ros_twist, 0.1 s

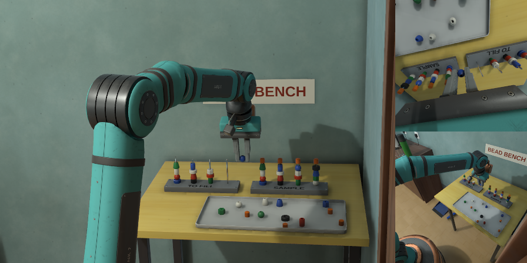R 685 -418 121, 19 -7 -98, 30 95 -1, 17. Camera -1025 -99 757, 95 -11 -30, -13 -99 -5

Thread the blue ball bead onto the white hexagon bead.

twist: {linear: {x: 0.158, y: 0.174, z: 0.005}, angular: {x: 0.00, y: 0.00, z: 0.00}}
gripper: {position: 0.012}
